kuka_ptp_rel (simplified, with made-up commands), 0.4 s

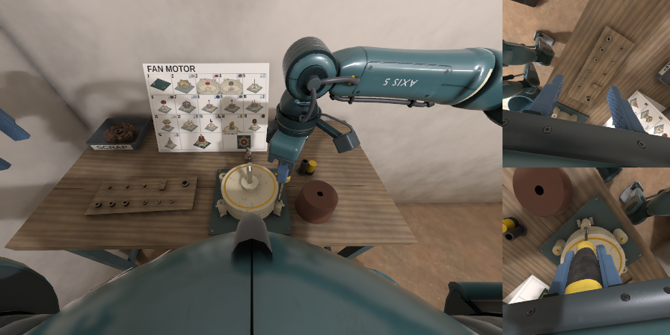R joints 98 31 -88 119 -80 92 25, 350 -73 189, -1 0 -100, -89 46 1, 29. L joints 137 86 -105 119 -71 115 -33, 311 390 298, 1 0 -100, 94 34 1, 62. Torso joints 389. Base. Head 0 50. Camera 106 1 493, 64 0 -77, 0 -100 0

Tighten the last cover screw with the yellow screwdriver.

R: PTP_REL {A1 2.48, A2 0.59, A3 -2.74, A4 0.27, A5 1.08, A6 -2.43, A7 46.16}
R: GRIP(0.4)
L: PTP_REL {A1 -0.04, A2 0.06, A3 -0.03, A4 0.07, A5 -0.05, A6 -0.06, A7 0.00}
